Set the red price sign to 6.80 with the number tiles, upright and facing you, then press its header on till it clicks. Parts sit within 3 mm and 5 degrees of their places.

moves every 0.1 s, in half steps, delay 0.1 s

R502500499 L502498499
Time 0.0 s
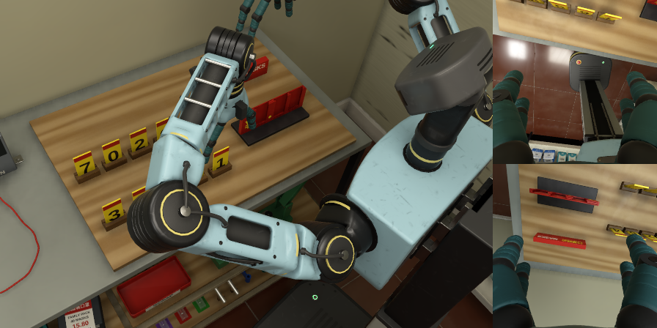C552 R529685500500600500430500428112t519434631i519566631m481566631r481434631e602645482 L507693416500600500569500572112t519566631i519434631m481434631r481566631e490651342

B501505505
B505516516
B510531531
B513543543
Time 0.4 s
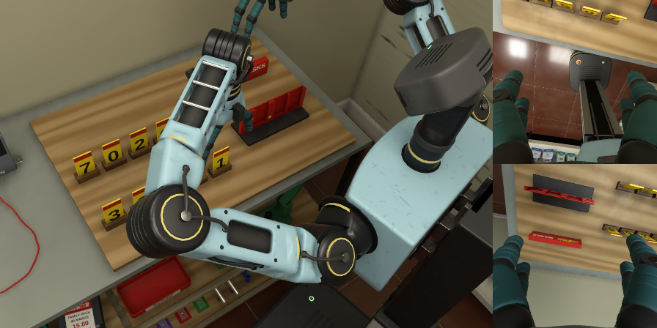C552 R523685497499600499433499426112t519434631i519566631m481566631r481434631e597645481 L504692412499600499567501574112t519566631i519434631m481434631r481566631e488651339

B514549549
L494502490 B514549549
B512542542
B508529529
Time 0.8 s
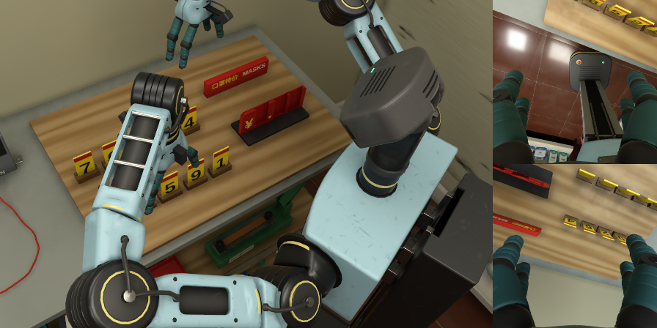C552 R486686471501600500444501417112t519434631i519566631m481566631r481434631e566645468 L480693384501600500556499583112t519566631i519434631m481434631r481566631e478651313

B504514514
B505510511
B510518522
B517532537
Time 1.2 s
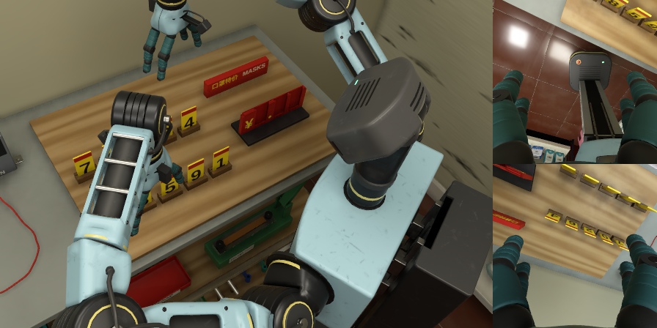C552 R478685463499600499448499414112t519434631i519566631m481566631r481434631e554645462 L476692376499600500552501586112t519566631i519434631m481434631r481566631e474650301

B523543549
B525547552
B523544549
R515494506 B517534538
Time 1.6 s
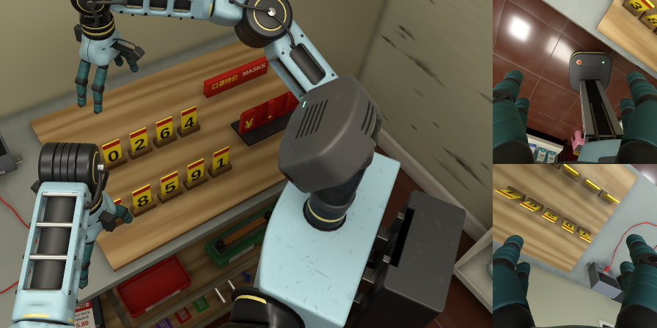C552 R444686435501600500461501408112t519434631i519566631m481566631r481434631e524645447 L454694348501600500539499592112t519566631i519434631m481434631r481566631e467651278

B510519522
hold
hold
hold
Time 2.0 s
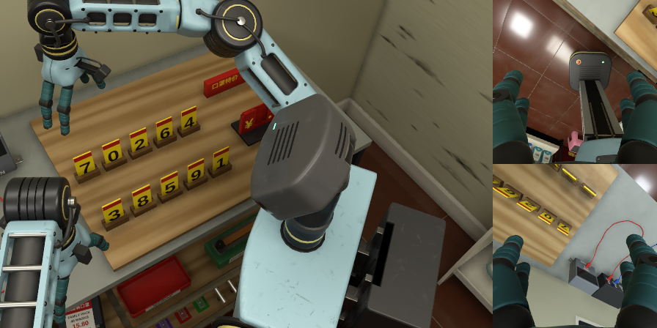C552 R435685425500600500466500406112t519434631i519566631m481566631r481434631e510644439 L451693339500600500534500594112t519566631i519434631m481434631r481566631e464650265

hold
hold
hold
hold
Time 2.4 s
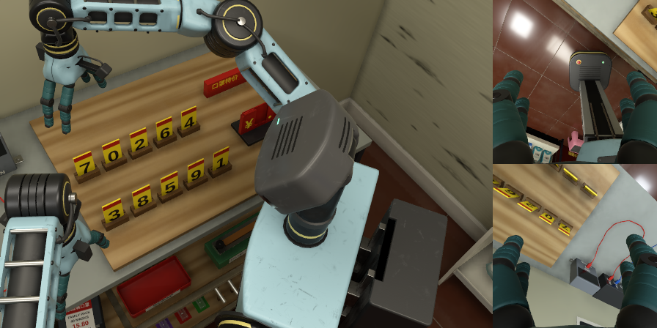C552 R435685425500600500466500406112t519434631i519566631m481566631r481434631e509645438 L450693339500600500534500594112t519566631i519434631m481434631r481566631e464651265

hold
hold
hold
hold
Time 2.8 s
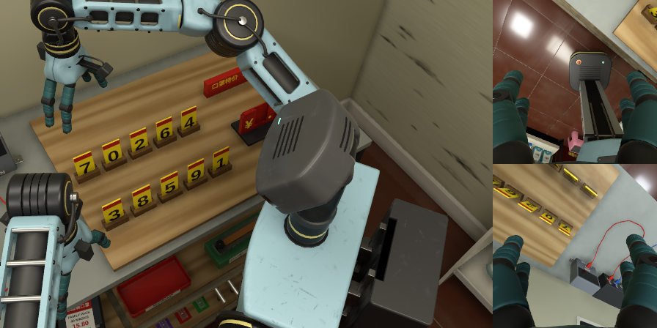C552 R435685425500600500466500406112t519434631i519566631m481566631r481434631e510645438 L450693339500600500534500594112t519566631i519434631m481434631r481566631e464651265

hold
R510508509500494500500t500506500i500494500m500494500r500506500
R518518519500488500500t500512500i500488500m500488500r500512500
R530534537500478500500t500512500
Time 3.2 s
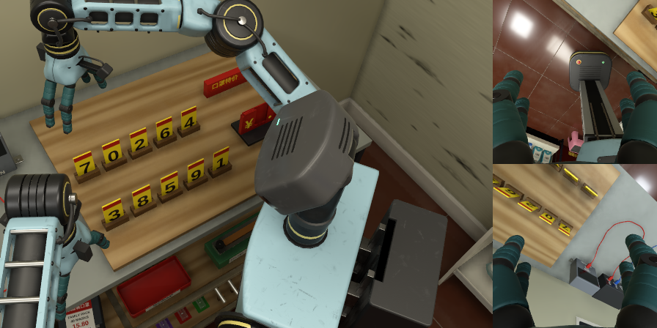C552 R436686425500600500467500405109t519437631i519563631m481563631r481437631e510645439 L450693339500600500534500594112t519566631i519434631m481434631r481566631e464651265

R539548549500470500500t500511500i500489500m500489500r500511500
R549564565500466500500t500511500i500489500m500489500r500511500
R557572575500464500500t500511500i500489500m500489500r500511500
R560578578500464500500t500511500i500489500m500489500r500511500
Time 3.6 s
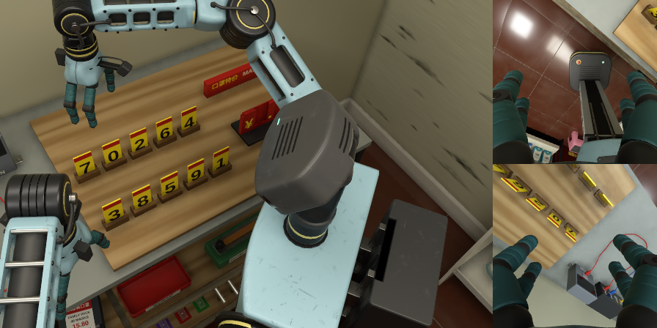C552 R442695434500600500484500401080t519453631i519549632m481549632r481451632e516647448 L450693339500600500534500594112t519566631i519434631m481434631r481566631e464651265

R562578580500464500500t500511500i500489500m500489500r500511500
R562580580500464500500t500511500i500489500m500489500r500511500
R562580580499464498500t500512500i500489500m500489500r500511500
R562580578499464498500t500512500i500489500m500489500r500511500
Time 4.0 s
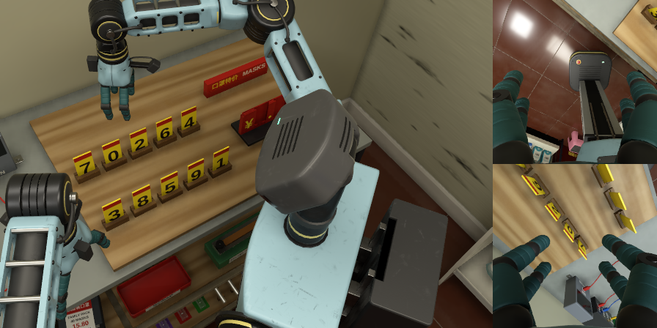C552 R452708448499600500505500400054t519466631i519537632m481537632r481463632e527653460 L450693339500600500534500594112t519566631i519434631m481434631r481566631e464651265

R562580578501464498500t500513500i500488500m500488500r500512500
R560580578500464500500t500506499i500487499m500487499r500513499
R560580578500464500500t500506499i500494499m500494499r500506499
R554580570500464500500i500494500m500494500r500506500
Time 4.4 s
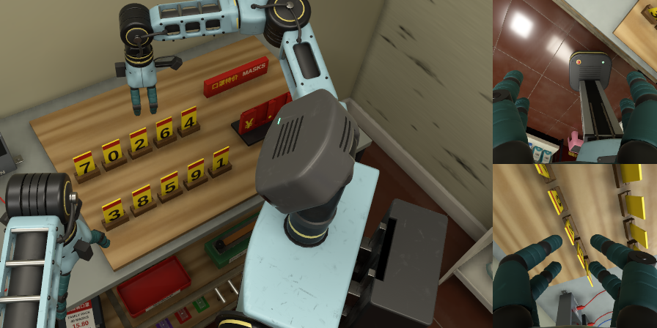C552 R463724463500600499529499404027t519479631i519522631m481522631r481478631e540663470 L450693339500600500534500594112t519566631i519434631m481434631r481566631e464651265

R546580560502464501500i500496499m500496499r500504499
R533578540502464501500t500510496i500483494m500483494r500517494
R521570524502464501500t500503500i500495499m500495499r500505499e512534509
R510554509502470501500t500509497i500486495m500486495r500514495e500532506
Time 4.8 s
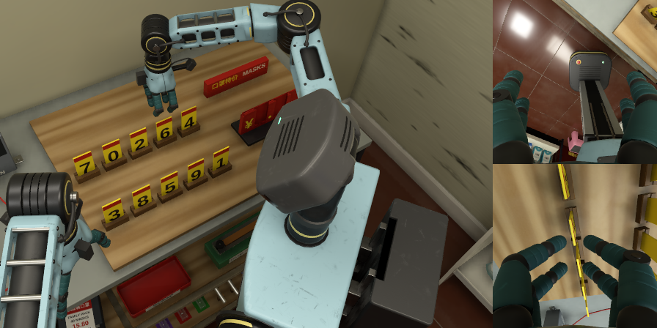C552 R469738472500600499549499413009t519487629i519512628m481512628r481488628e545670473 L450693339500600500534500594112t519566631i519434631m481434631r481566631e464651265

R506540502500478500500t500495503i500506503m500506503r500494503e499524504
R504522499500486500500t500495502e495518503
hold
hold
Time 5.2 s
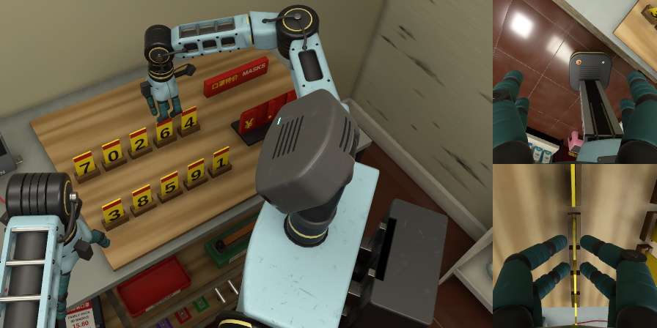C552 R470743472500600499558499419017t519483631i519516631m481516631r481484631e545673474 L450693339500600500534500594112t519566631i519434631m481434631r481566631e464651265

hold
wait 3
R503498497
hold
hold
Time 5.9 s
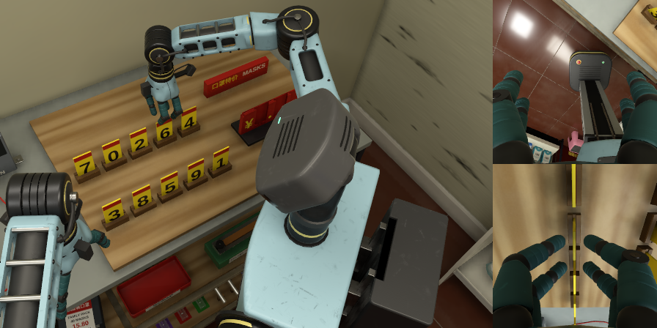C552 R470743472500600499558500419019t519482631i519518631m481518631r481482631e546674474 L450693339500600500534500594112t519566631i519434631m481434631r481566631e464651265

hold
R501508498
R501518498
R501528498502502501500
R502532501
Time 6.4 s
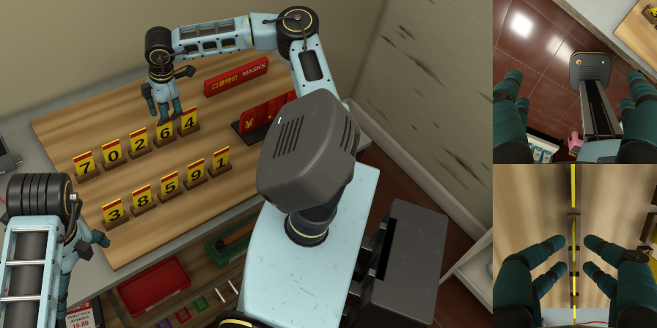C552 R470745472500600499558499419019t519482631i519518631m481518631r481482631e545674474 L450693339500600500534500594112t519566631i519434631m481434631r481566631e464651265

R502528501
R502520499
R502510499500500500500
hold
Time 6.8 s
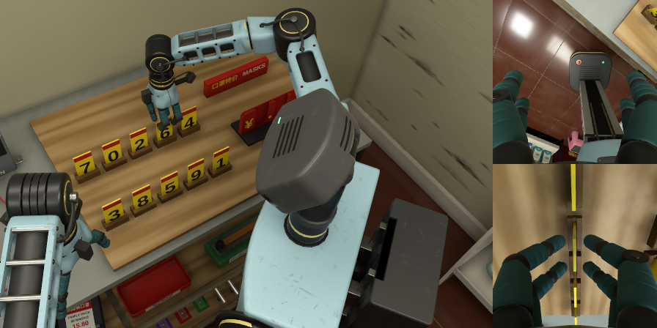C552 R470749472500600500557500418019t519482631i519518631m481518631r481482631e544675474 L450693339500600500534500594112t519566631i519434631m481434631r481566631e464651265

hold
hold
Rt500505500i500495500m500495500r500505500
hold
Rt500505500i500495500m500495500r500505500
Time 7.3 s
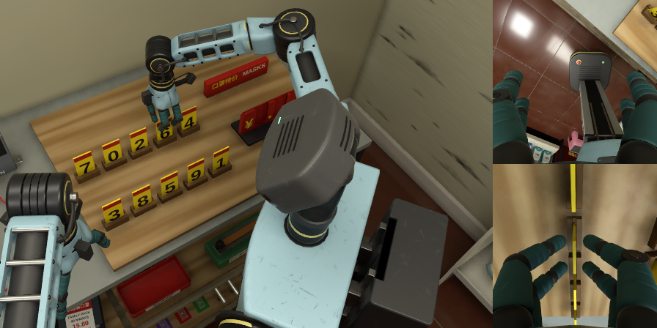C552 R470750472500600500557500418015t519484631i519516631m481516631r481484631e544675474 L450693339500600500534500594112t519566631i519434631m481434631r481566631e464651265

Rt500505500i500495500m500495500r500505500
Rt500505500i500495500m500495500r500505500
Rt500505500i500495500m500495500r500505500
Rt500505500i500495500m500495500r500505500
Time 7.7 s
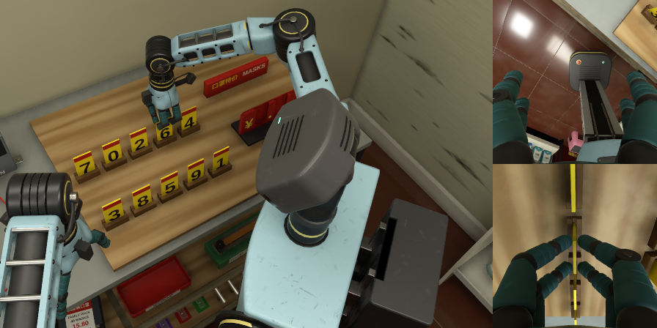C552 R470750472500600500557500418003t519490631i519510631m481510631r481490631e544675474 L450693339500600500534500594112t519566631i519434631m481434631r481566631e464651265

Rt500501500i500497500m500495500r500505500
Rt500506497i500491496m500491496r500509496
Rt500511493i500482490m500483490r500517490
R501496498t500516491i500476485m500476485r500524485
R501484498i500477486m500477486r500523486
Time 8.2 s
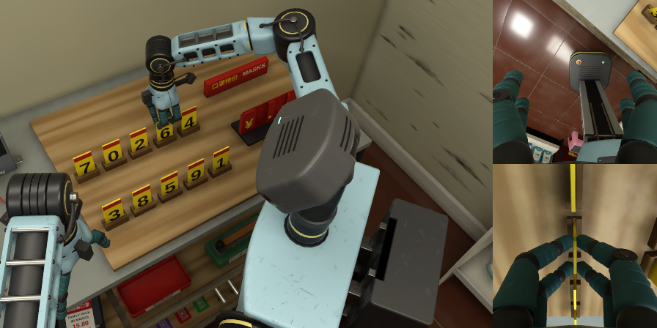C552 R470750472500600500557500418000t519493631i519508631m481508631r481492631e544675474 L450693339500600500534500594112t519566631i519434631m481434631r481566631e464651265

R501464498t500514493i500478487m500478487r500522487
R502436499
R504410499
R514390502
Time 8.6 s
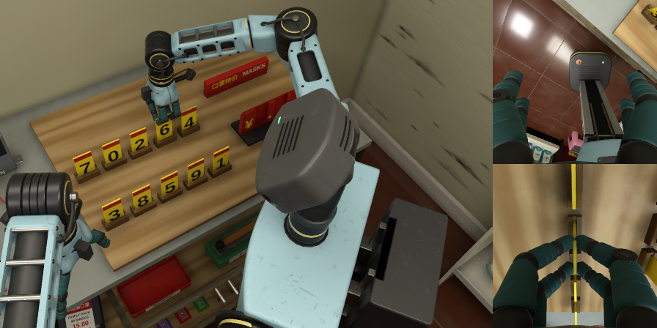C552 R470743472500600500557500418000t519493630i519507631m481507631r481493631e546674474 L450693339500600500534500594112t519566631i519434631m481434631r481566631e464651265

R530382506
R562398514
R593424522499500498500
R618456531
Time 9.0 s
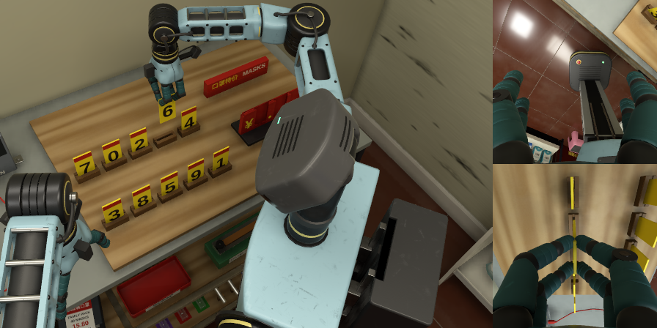C552 R476725474499600500557501418000t519493630i519507631m481507631r481493631e556673475 L450693339500600500534500594112t519566631i519434631m481434631r481566631e464651265

R629480536
R633494537
R634500535
R634500535e597576469
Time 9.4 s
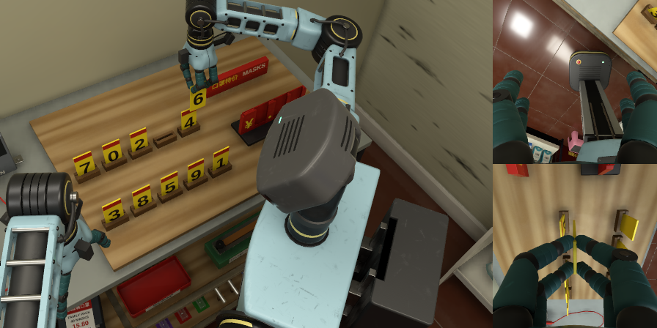C552 R497721480499600500557500418000t519493630i519507631m481507631r481493631e575682473 L451693339500600500534500594112t519566631i519434631m481434631r481566631e464651265

R634500533e588574463
R630500532e586560456
R622502530499498496500e576536456
R608504528e571512457
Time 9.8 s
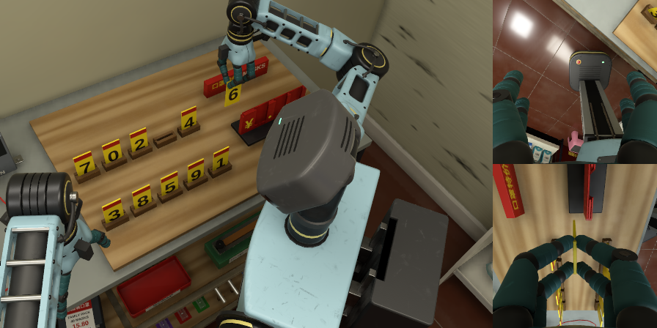C552 R519721486499600499557500418000t519493630i519507631m481507631r481493631e590694466 L450693339500600500534500594112t519566631i519434631m481434631r481566631e464651265

R589508523499500496500e560498462
R562514514e545490470
R537518508e528492480
R518516503e515494489
